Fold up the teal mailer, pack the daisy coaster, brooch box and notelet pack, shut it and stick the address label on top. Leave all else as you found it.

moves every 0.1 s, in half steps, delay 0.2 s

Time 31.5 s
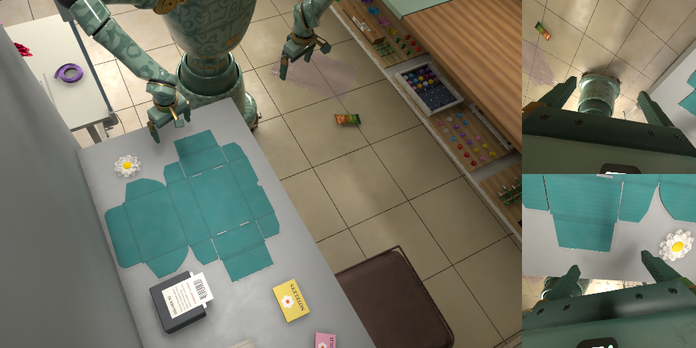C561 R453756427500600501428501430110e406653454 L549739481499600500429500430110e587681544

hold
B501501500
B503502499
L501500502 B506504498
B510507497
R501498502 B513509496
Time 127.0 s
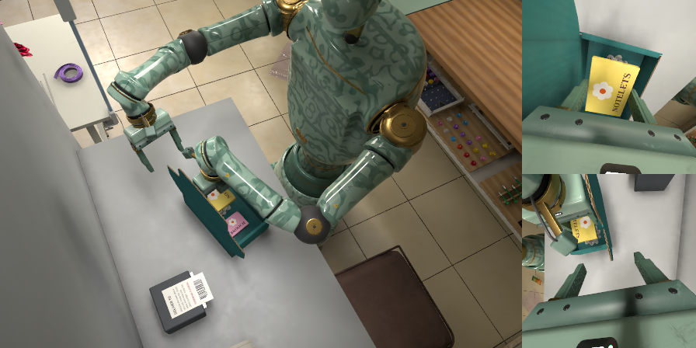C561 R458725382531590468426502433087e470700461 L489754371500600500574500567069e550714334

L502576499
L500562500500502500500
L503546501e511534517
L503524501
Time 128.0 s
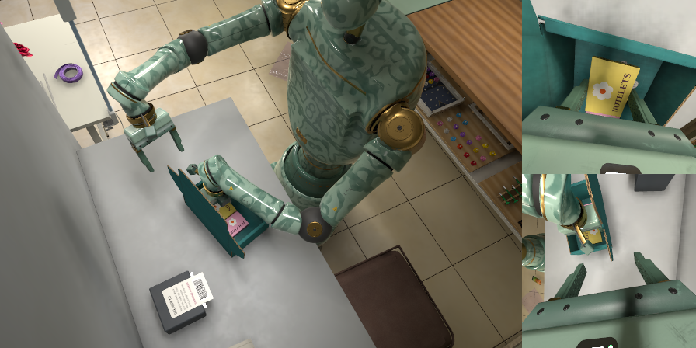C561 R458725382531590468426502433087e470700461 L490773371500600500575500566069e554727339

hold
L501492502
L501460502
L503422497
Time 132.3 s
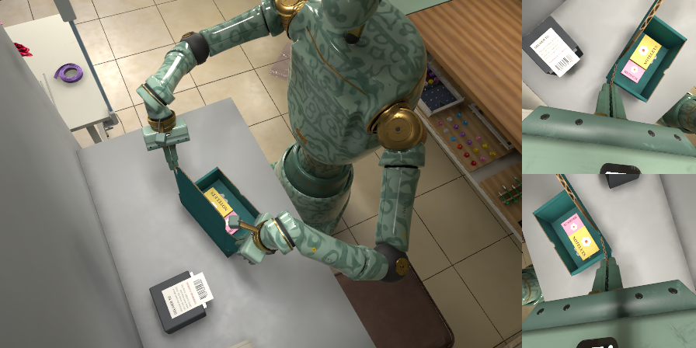C561 R462734381506588453403494477002e470714475 L506733330455588511533506594002e596716312

R518512502479572506500e513534512 L487512537494430524500e469530519
R518514497474570506500 L482514537496432527500e455540528
R517516495472568505500 L480516536497432531500e443550540
R516518492469566504500 L476518537501434534500e436560555
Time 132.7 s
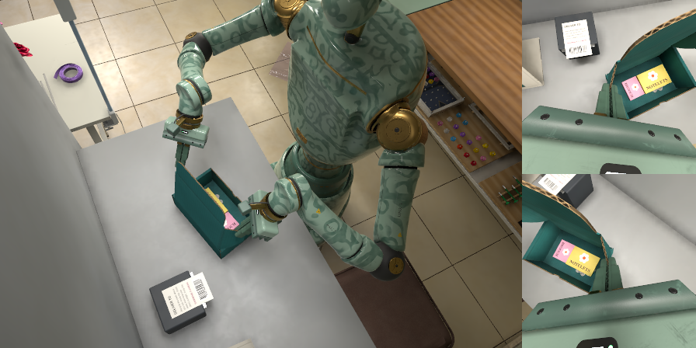C561 R466736383472580447406490534002e473721478 L505735337444580478477511597002e590722316

R515520488465564503500 L474520536500436537500
R509520490466550507500 L476520531497452536500
R501522497473522513500 L483522522488478530500
R496524501478502520500 L489524515481498523500e508496493
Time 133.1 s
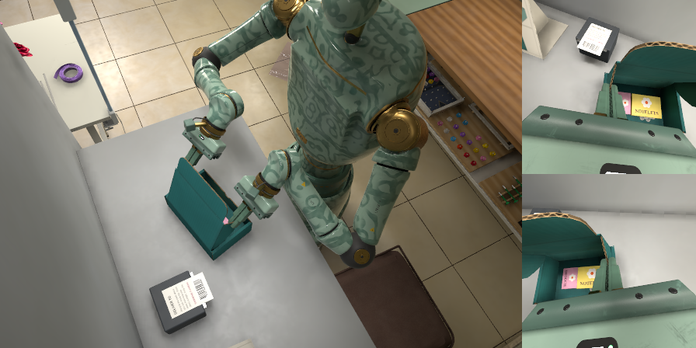C561 R469740381442565451436501577002e482733472 L500739344445565448431499572002e578736330

R495526504480496525500 L490526513478504521500
R500528504480496525500 L494528511477504522500
R509530505480498525500 L501530513477502522500
R514532507481498527500e511514528 L507532512475502525500
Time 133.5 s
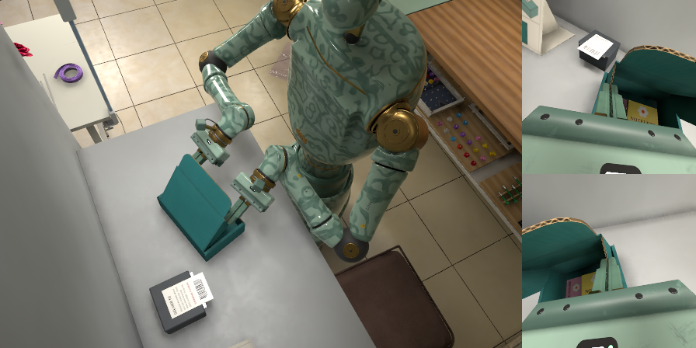C561 R467745382431546444440506580002e483736481 L498744346437546438428494569002e581736328

R516534507479496528500 L507534512475502525500
R512526504485496521500 L506528510480502519500
R508514499494496511500 L503516507
L500506504496502500500
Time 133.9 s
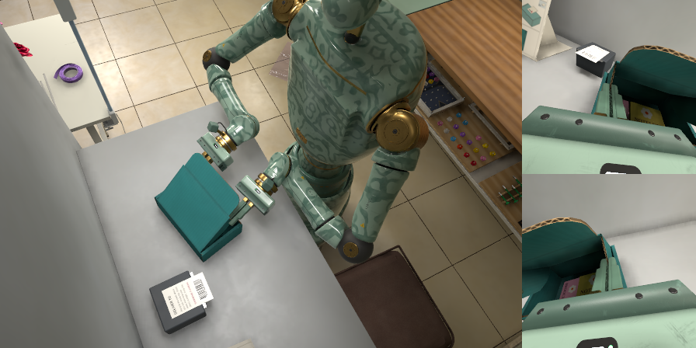C561 R469751384424522439439508579002e486740487 L499751348430522432429492570002e584738329

R505500496
hold
R505500496503498501523
hold
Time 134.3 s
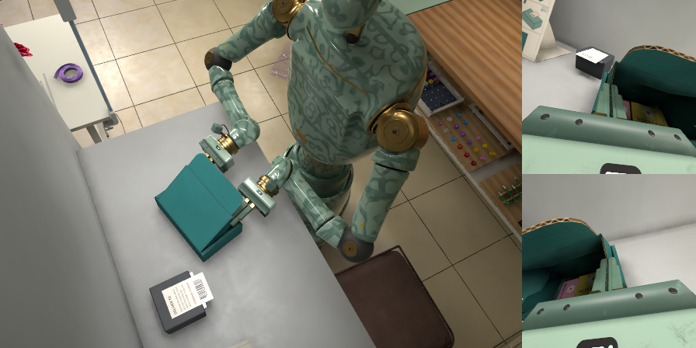C561 R469752384424519438438508578002e487740487 L500752348430519431429492570002e584738329

hold
hold
R510496513503498501500
R528490534503498501500
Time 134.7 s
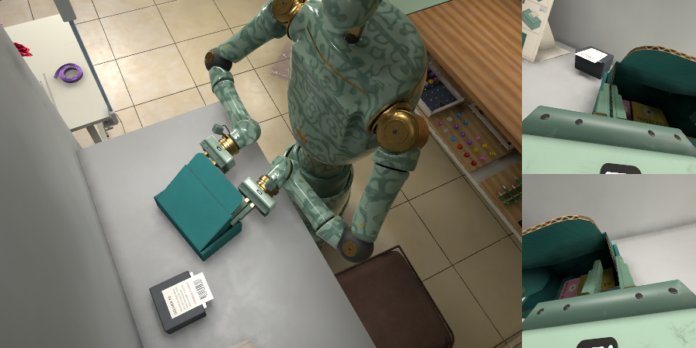C561 R470752384424519438438508578026e487740487 L500752349429519432430493571002e584738329

R518484545517488504500e481478544
R482482542541472512500e440426556
R457482528560460515500e421390551
R457482511568454518500e427378527
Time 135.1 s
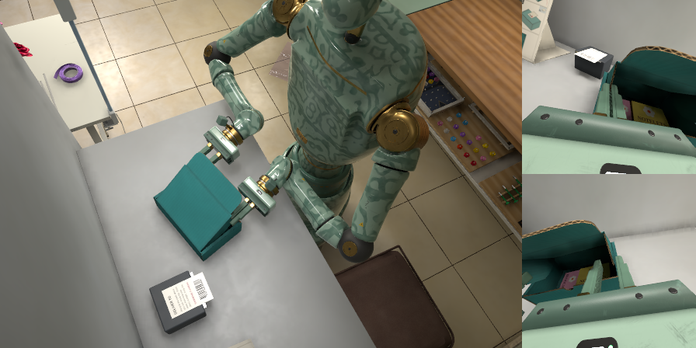C561 R472749392430526433430494571025e481734496 L500752349429519432430493571002e584738329

R467480498572452519500e438376505
R477478496572452519500e450378488
R487476501571452517500e463380476
R500470504571452517500
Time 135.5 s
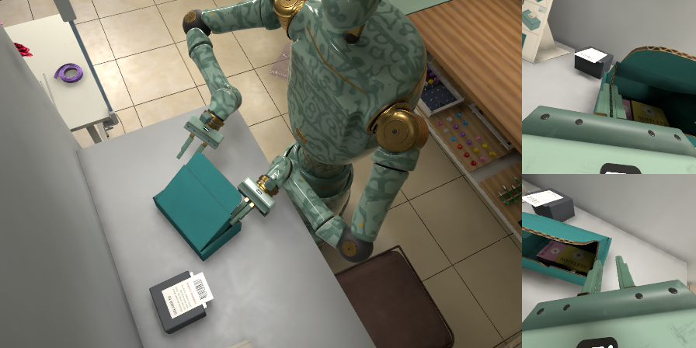C561 R464746393449553432415455528025e468708498 L499752349429519432430494571002e583738329

R516462509571452517500
R529458512574452518500
R540462503567456517500
R552470484553466514500
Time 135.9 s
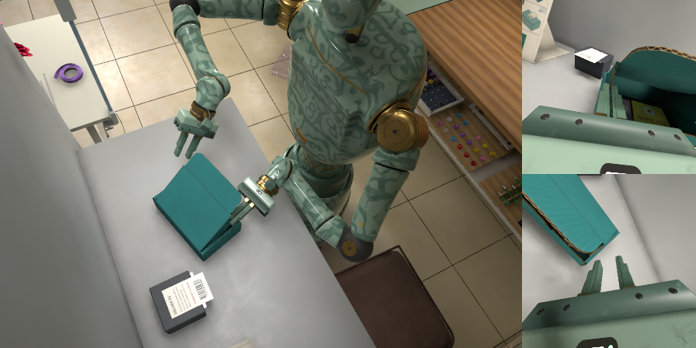C561 R467738395462579452423444470025e464684489 L499752349429519432430494571002e584737329

R562480456535478508500
R570490433516490502500
R568496428
R559500436500500500500
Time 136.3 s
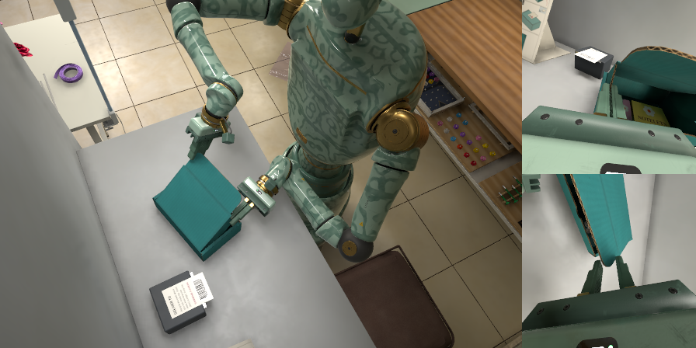C561 R479733386464587468434451442025e467672468 L499752349429519432430493571002e583738329

R545506461490500513500
R533514496470500533500
R525516514466500535500 L501500502
R518518512480498519500
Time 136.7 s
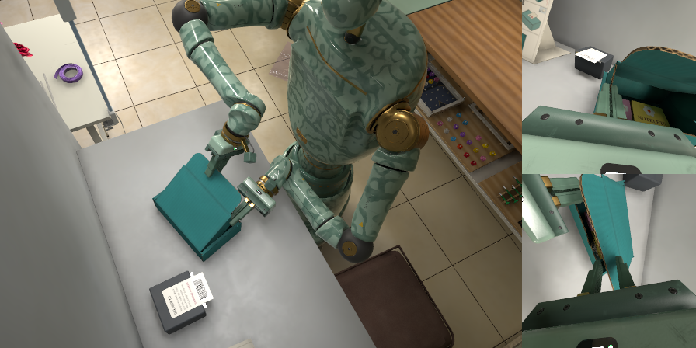C561 R489735378454579460441439447026e472671455 L499752349429519432430493571002e583737329

R511524506
R507526506500500500500
R504528505
R501532502502500499500
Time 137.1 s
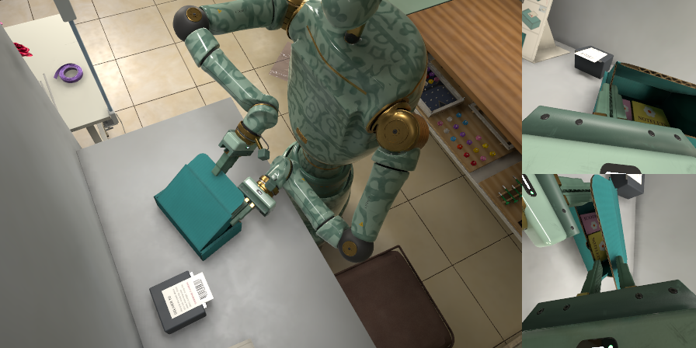C561 R492739380447570452447429454026e472674453 L500752349429519432430493571002e584738329

R497532499
R494530496
R495524498
hold
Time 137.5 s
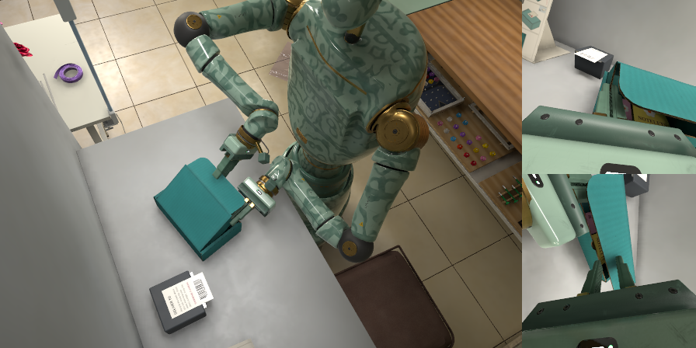C561 R492745380447570452448428454026e472679452 L499752349429519432430493571002e584738329

R497500499509500490500
R495486498521500477500
R492476497529502469500
R494472496530500467500
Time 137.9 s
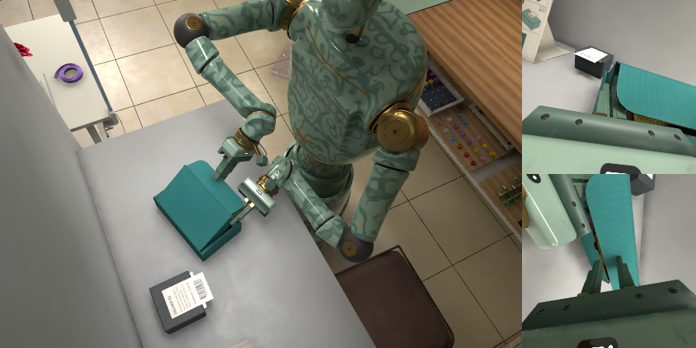C561 R491744379452577457443436449025e472677454 L499752349430519432430493571002e584738330

R497476497521500472500
R499488498509500486500
hold
hold
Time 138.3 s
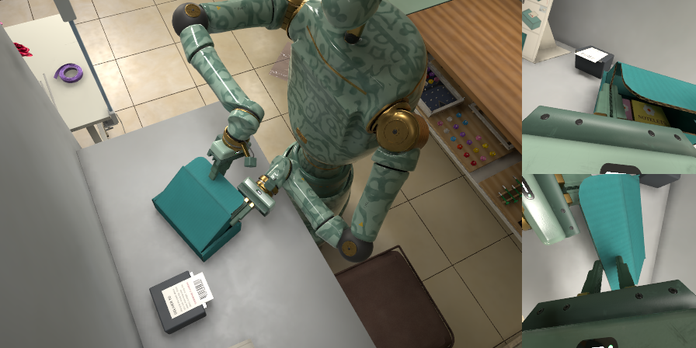C561 R490740379467590470433456441025e472673455 L499752349430520432429494571002e584738330

L501498502500500500518
hold
hold
L500500500
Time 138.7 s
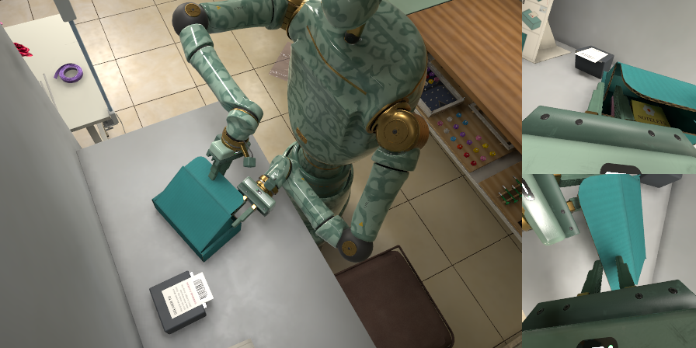C561 R490740379467590470433456441026e472673455 L499752349430520432429494571020e583738330

L505500502
L527492513500502500500e511502496
L546486518498508494500
L545486484491526478500
L533490442487544462500
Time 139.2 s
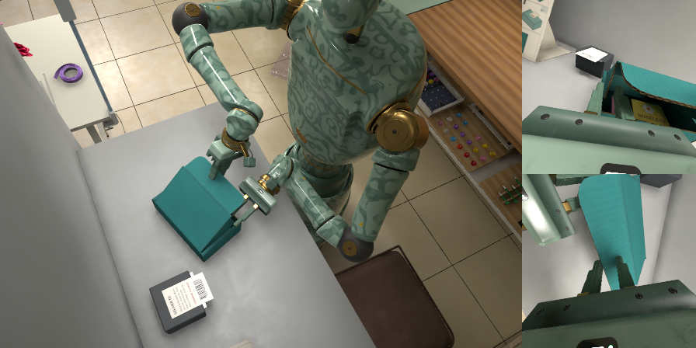C561 R490740379467590470433456441026e472673455 L503751351429520433431494572020e586738328

L508496422483554451500
L480500422481556447500
R501500502 L461500429479558446500
L453500437479558448500e518390476
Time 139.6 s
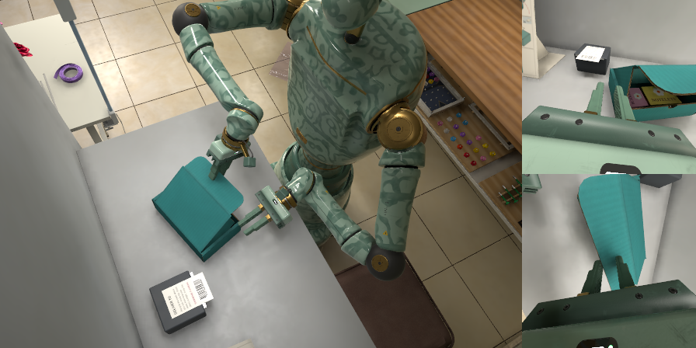C561 R490740379467590470433456441026e472673455 L507750339418536456460520590020e600708309

L444498445479558448500
L436496457480558450500
L434496470482552454500
L439496477484546459500
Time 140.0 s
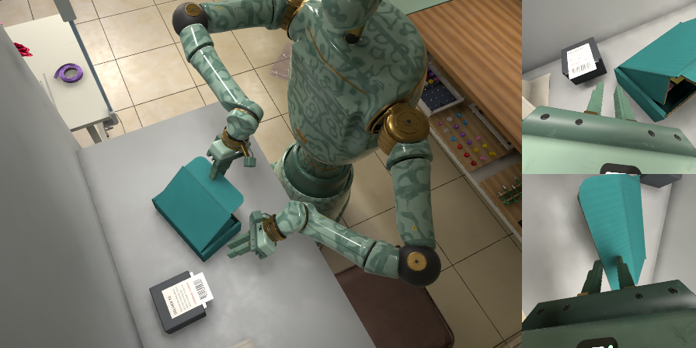C561 R490740379467590470433456441026e472673455 L496750326424562483513540591020e597687306

L438496479485542461500e401434528
L425496491483540464500e396478535
L412502518486536469500e390510543
L404510551493520483500e392518553
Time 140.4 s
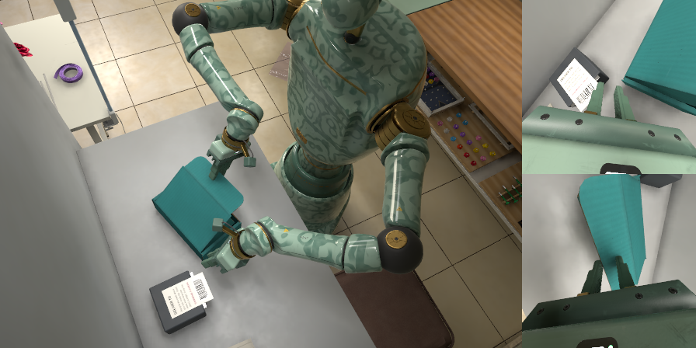C561 R490740379467590470433456441026e472673455 L481750321442582496554541574020e575675311

L401514571e398520562
L402518578e403524571
L416528570503500497500
L449552555510500492500
